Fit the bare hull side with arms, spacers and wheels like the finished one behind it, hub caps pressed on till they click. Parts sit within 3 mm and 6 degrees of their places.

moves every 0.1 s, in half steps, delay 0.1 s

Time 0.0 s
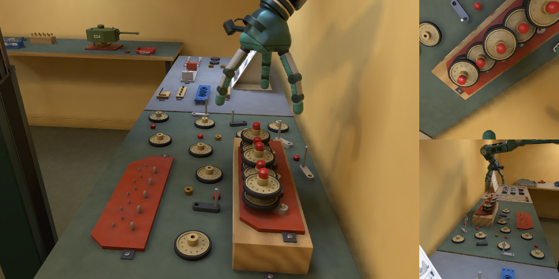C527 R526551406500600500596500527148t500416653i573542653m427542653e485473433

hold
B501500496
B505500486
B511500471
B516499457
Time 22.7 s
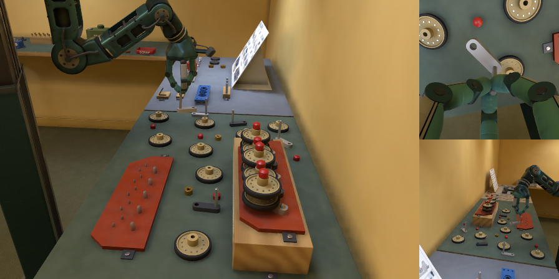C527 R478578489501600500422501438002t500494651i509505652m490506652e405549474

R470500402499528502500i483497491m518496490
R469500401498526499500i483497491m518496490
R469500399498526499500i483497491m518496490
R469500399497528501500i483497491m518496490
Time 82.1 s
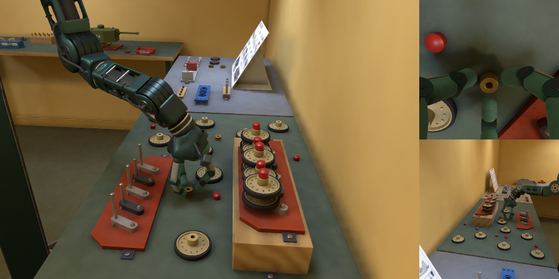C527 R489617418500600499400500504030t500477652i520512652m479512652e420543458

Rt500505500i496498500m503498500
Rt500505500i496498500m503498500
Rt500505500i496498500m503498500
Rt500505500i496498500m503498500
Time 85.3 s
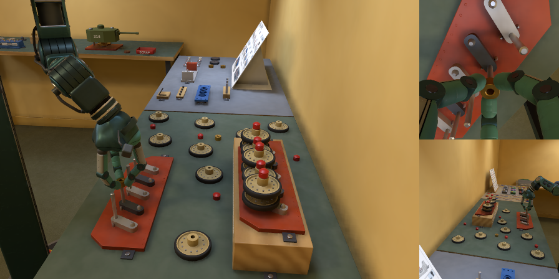C527 R453602402500600500400500504014t500487652i513507652m484509652e404547461

Ri488496494m514491492
Rt499508496i488496494m514491492
Rt499508496i488496494m514491492
R500502500t499508496i488496494m514491492
R500510500t499509496i488496494m514491492
R500520500t499509496i488496494m514491492
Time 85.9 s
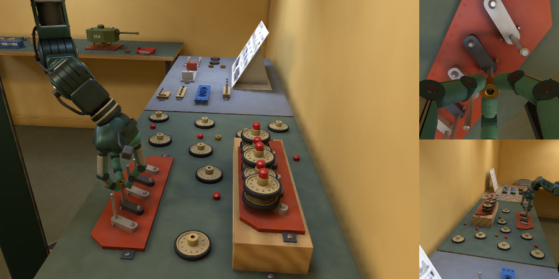C527 R453602402500600500400500504014t500487652i513507652m484509652e404547461

R499534502t499508496i488496494m514491492
R499546502t499506497i491497496m511493494
R500540500t500502499i497499499m504498498
R500526500t500499500i501500500m499500500
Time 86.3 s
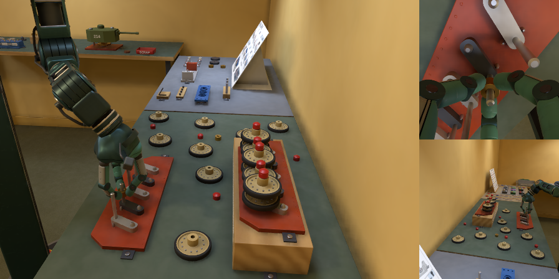C527 R453611402500600500400500504015t500487652i513507652m484509652e404547461

R500512500t500499500m499501500
Rt500498500i501501500m499501500
Rt500497500i502501500m498501500
Rt500493500i505503500m496502500
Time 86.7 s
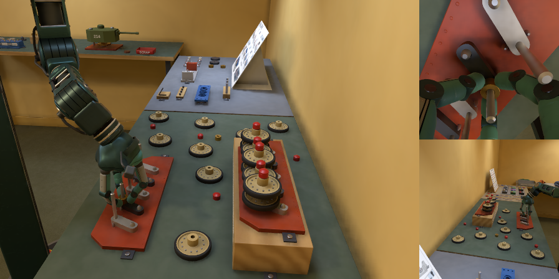C527 R453613402500600500400500504019t500485652i514508652m482511652e404547460

Rt500492500
Rt500492500m499501500
R500496500t500494500i502501500m501499500
R500484500t500498501
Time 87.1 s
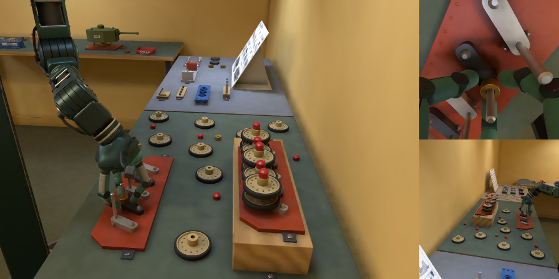C527 R453613402500600500400500504030t500476652i519511652m479512652e404547461

R500464500i502501500m499500500
R500440500
R504426508t500501500
R512428524502498501500
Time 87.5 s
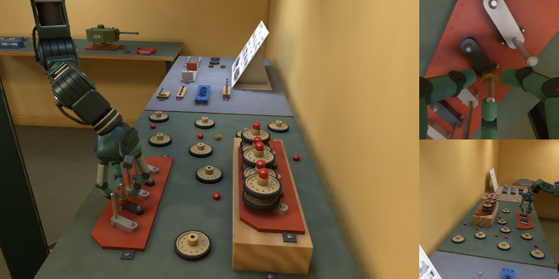C527 R453603402500600499400500504032t500475653i521512652m479512652e404547461

R526442544502494501500
R541466567500490500500
R551488581500488500500
R555498589500488500500
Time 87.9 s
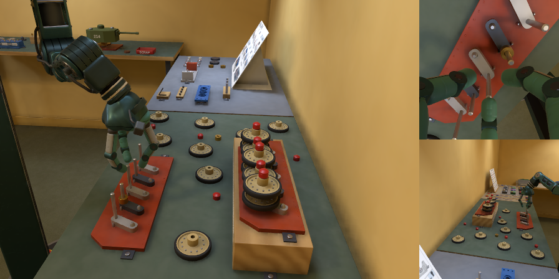C527 R460592413500600500400500499032t500475653i521512652m478512652e404548466

R554498590500486500500
R554500590503486499500
R555500589503488499500
R556500589501488498500
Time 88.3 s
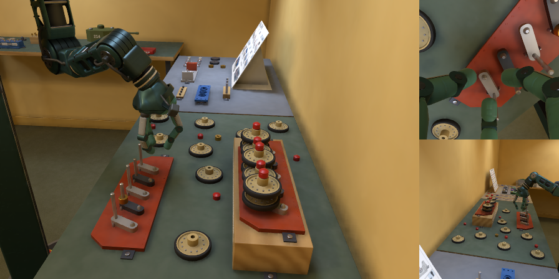C527 R472592433500600500401500489032t500475653i521512652m478512652e404548471

R556500589501488498500
R554500590500488500500
R554500590500486500500
R556500589503486499500
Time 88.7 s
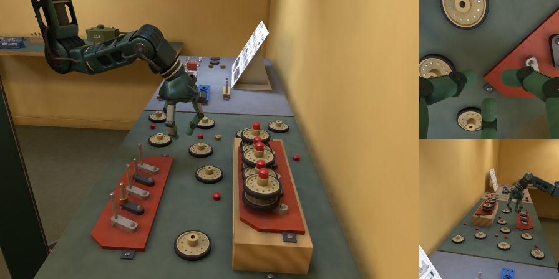C527 R484592453499600499402499480032t500475653i521512652m478512652e408548472

R555504589503488499500
R555512587501488498500
R552524585501488498500
R547542579503488499500
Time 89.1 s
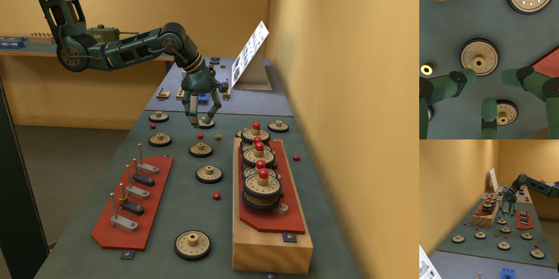C527 R497594473500600499405500470032t500475653i521512652m478512652e416546474

R545554574500488500500
R544560572500490500500
R539554561501492498500
R527540542501494498500
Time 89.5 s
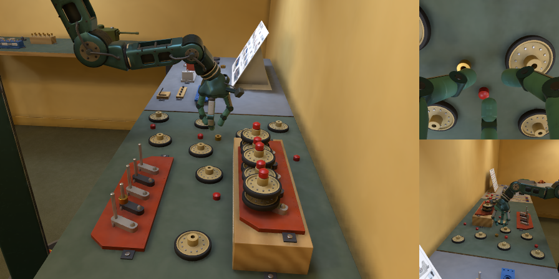C527 R507606489499600499407499462032t500475653i521512652m478512652e426543479

R514522525
R505508510503498499500
R500502500
hold
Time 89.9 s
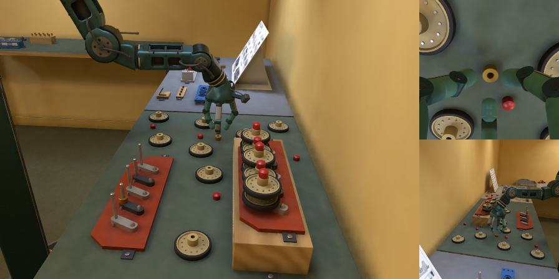C527 R510610494500600500408500460032t500475653i521512652m478512652e429542480

hold
R500512500
R500524500
R500530500
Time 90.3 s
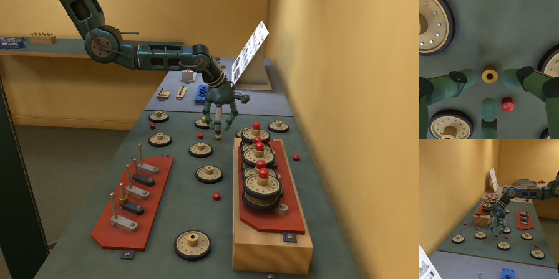C527 R510612494500600500408500460032t500475653i521512652m478512652e429542480

R501530498t500503500i498499500m502499500
R500522500t500506500i496498500m504498500
R500512500m504498500
R498506499t500506500i496498500m504497500
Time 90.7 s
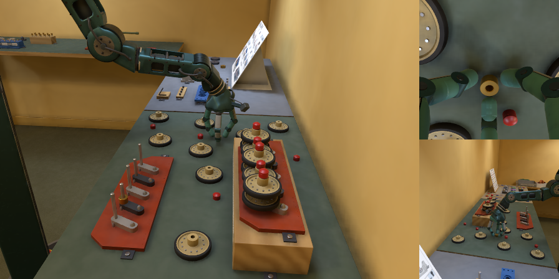C527 R510618494500600500408500460026t500480653i519511652m481511653e431541480

Rt500505500i496498500m504497500
Rt500505500i496498500m504497500
Rt500506500i496498500m505497500
Rt500503499i498499499m503498499
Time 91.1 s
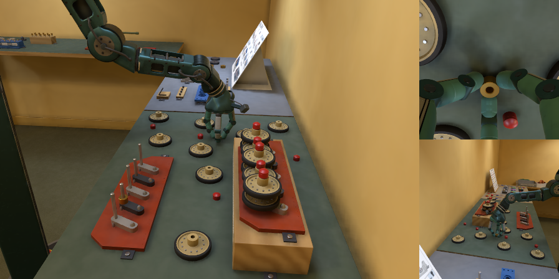C527 R510618494500600500408500460018t500485653i515509653m484509653e431542480

R500500500t500506496i492496495m509495495
R497490497t500510494i487493493m514492492
R493474491500502500500t500511494i487492492m515492491
R479452477500506500500t500510495i488493493
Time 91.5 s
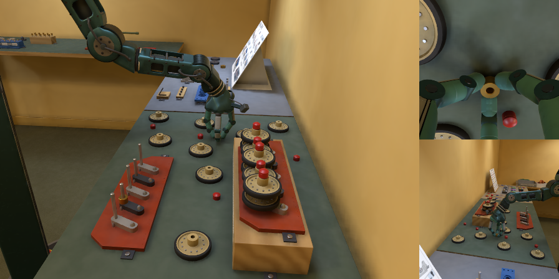C527 R509616493500600500408500460015t500486652i514508652m485509653e429542479

R465432461500508500500
R454428447500510500500m514492492
R449432441500512500500
R445440437499514502500
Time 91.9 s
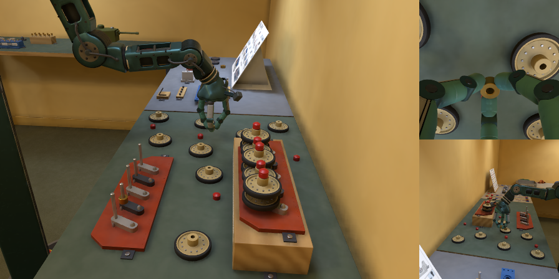C527 R501602484501600501406501466014t500486652i513508651m485509652e417546476

R444448432499514502500
R439468428499516502500
R434486424499516502500
R433496422497516501500
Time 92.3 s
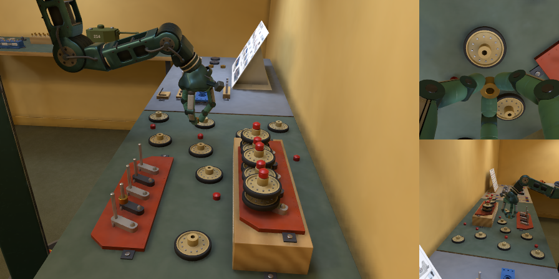C527 R488593469500600501403501477014t500486652i513508651m485509652e405548474

R434498420498516499500
R433500422500516500500
R433502422499516502500
R435502422499516502500
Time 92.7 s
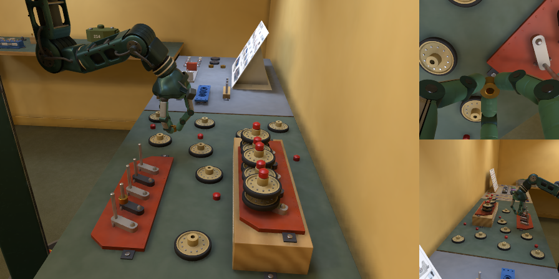C527 R473593451501600501401501489014t500486652i513508651m485509652e395549476

R435500422497516501500
R437500428497514501500
R445502435499512502500i488494494
R462510454499510502500
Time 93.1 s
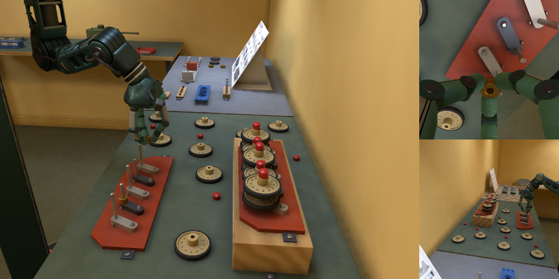C527 R459593435501600500400501501014t500486652i513508651m485509652e393549479

R476514472499506502500
R490510488
hold
Ri488495494
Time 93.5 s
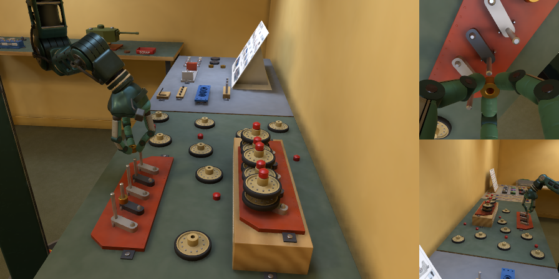C527 R454595430500600500400500505015t500486652i514508651m485509652e393549479

Ri488495494
R500500500i488495494
R503506499i488495494
R503514499i488495494m515492491
R503518499i488495494
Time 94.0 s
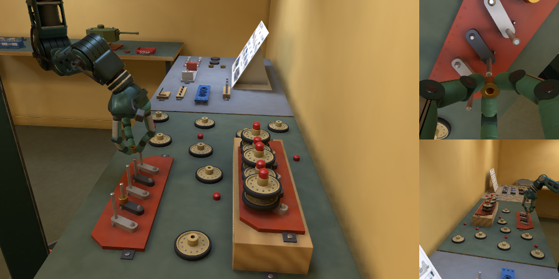C527 R454596430500600500400500505015t500486652i514508651m485509652e394549479

R500520500i488495494
R500518500i488495494m514492492
R500514500i488495494
R500514500i488495494
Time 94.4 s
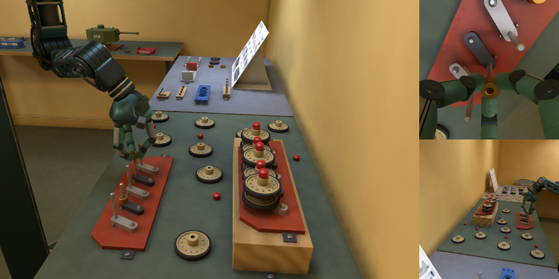C527 R455600429500600500400500505014t500486652i514508651m485509652e393549479

R499512502i488495494
R500508500i488495494
R500502500i488495494
Ri488495494
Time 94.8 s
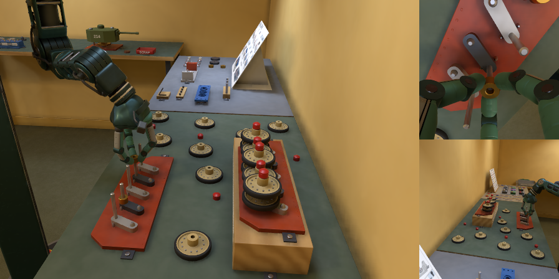C527 R455602429500600500400500505014t500486652i514508651m485509652e393549479

Ri488495494
R500502500i488495494
R500510500i488495494
R500520500i488495494
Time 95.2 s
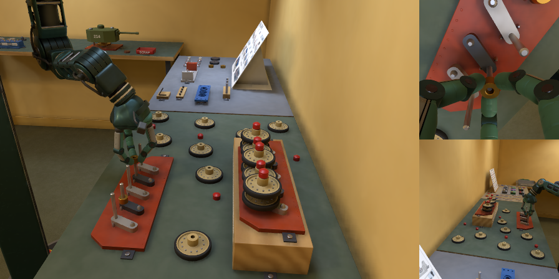C527 R455603429500600500400500505014t500486652i514508651m485509652e393549479

R500534500i488495494
R500546500t500507497i491497496m511494494
R500540500t500502499i497499499m504498498
R500526500t500499500i501500500m499500500
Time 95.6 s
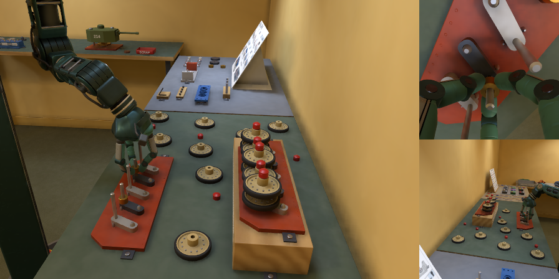C527 R455611429500600500400500505015t500486652i514508652m485509652e393549479

R500512500t500499500
Rt500498500i501501500m499501500
Rt500497500i502501500m498501500
R500502500t500492500i505503500m496502500
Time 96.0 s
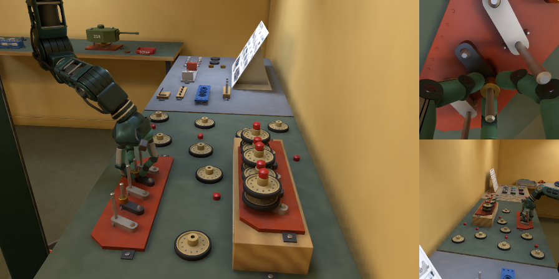C527 R455613429500600500400500505019t500484652i516509652m483510653e393549479

Rt500491501
Rt500491501i503501500m499501500
R500496500t500493501
R499484502
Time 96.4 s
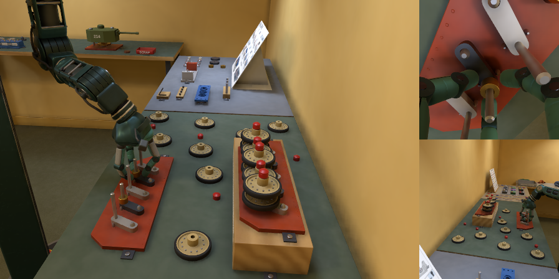C527 R455613429500600500400500505030t500475652i520511652m480512653e393549479

R504468501t500500501
R510452502t500503500
R525452501500498500500t500502500i502501501m499501500
R550470504500496500500
